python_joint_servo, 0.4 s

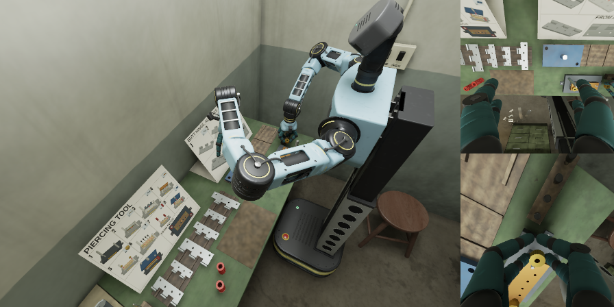R joints 80 48 -121 126 -120 64 57, 308 -161 83, 0 -1 -100, -87 -50 0, 2, tips 18 -12 128, 19 6 126, -19 18 131, -19 -18 131. L joints 112 61 -100 114 -76 94 -37, 424 236 363, 0 0 -100, 0 -100 0, 112, tips 19 66 131, 19 -66 131, -19 -66 131, -19 66 131. Torso joints 791. Base. Camera 84 742 1002, 37 -54 -75, -87 -49 -8
right.servo_j([1.400, 0.843, -2.119, 2.195, -2.102, 1.122, 0.988])
right.gripper.move(0.002)
right.move_thumb(0.018, -0.012, 0.128)
right.move_index(0.019, 0.006, 0.126)
right.move_middle(-0.019, 0.018, 0.131)
right.move_ring(-0.019, -0.018, 0.131)
left.servo_j([1.959, 1.060, -1.744, 1.998, -1.332, 1.646, -0.641])
left.gripper.move(0.112)
left.move_thumb(0.019, 0.066, 0.131)
left.move_index(0.019, -0.066, 0.131)
left.move_middle(-0.019, -0.066, 0.131)
left.move_ring(-0.019, 0.066, 0.131)
torso.move(0.791)
base.move(0.000, 0.000, 0.000)

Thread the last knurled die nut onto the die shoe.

right.servo_j([1.488, 0.707, -2.174, 2.148, -2.026, 1.074, 0.323])
right.gripper.move(0.000)
right.move_thumb(0.018, 0.007, 0.117)
right.move_index(0.019, -0.018, 0.107)
right.move_middle(-0.019, -0.019, 0.107)
right.move_ring(-0.019, 0.020, 0.107)
left.servo_j([1.959, 1.061, -1.744, 1.999, -1.332, 1.646, -0.641])
